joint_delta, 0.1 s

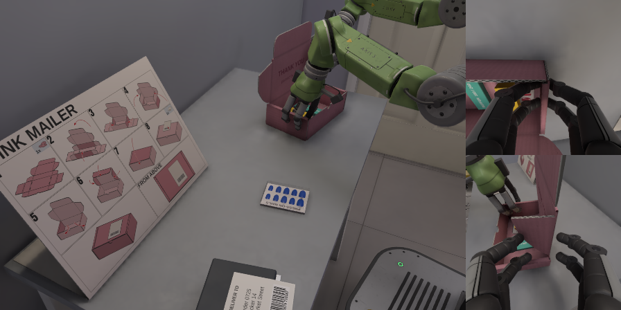R joints 12 -2 69 21 88 -110 33, 570 -98 122, 13 78 -61, 99 -17 0, 51, tips 19 -38 146, 18 29 147, -18 29 146, -18 -28 146. L joints -16 -26 68 58 27 -107 -42, 497 112 48, 23 6 -97, 2 100 6, 3, tips 19 10 146, 18 -9 145, -18 -9 145, -18 10 145. Torso joints 719. Base. Camera 62 924 612, 50 -62 -60, -78 -63 0

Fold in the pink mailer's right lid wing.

R527518494481520457492496t500503501i500500500m500501500r500500500 L500501495498498505497497t500475486i500533480m500533480r500466478
